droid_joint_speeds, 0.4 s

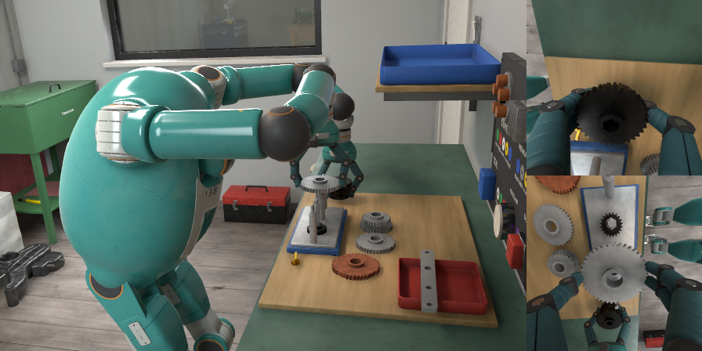R joints 104 35 -65 104 94 -97 -88, 399 18 136, -1 1 -100, -100 1 1, 86, tips 0 -52 145, 12 50 147, -12 51 147. L joints 83 68 -68 117 -93 85 67, 425 201 34, -2 0 -100, 100 0 -2, 44, tips 0 33 145, 12 -27 146, -12 -29 146. Torso joints 448. Base. Camera 557 -1138 573, -23 91 -34, 97 23 -6

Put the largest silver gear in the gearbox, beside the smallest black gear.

[-0.10, -0.02, -0.07, 0.02, -0.12, 0.08, 0.00, 0.44, 0.000, 0.000, 0.000, 0.000, 0.000, 0.000, 0.000, 0.000, 0.000, 0.00, 0.00, 0.00, 0.00, 0.00, 0.00, 0.00, 0.77, 0.000, 0.000, 0.000, 0.000, 0.000, 0.000, 0.000, 0.000, 0.000, 0.000, 0.000, 0.000, 0.000]
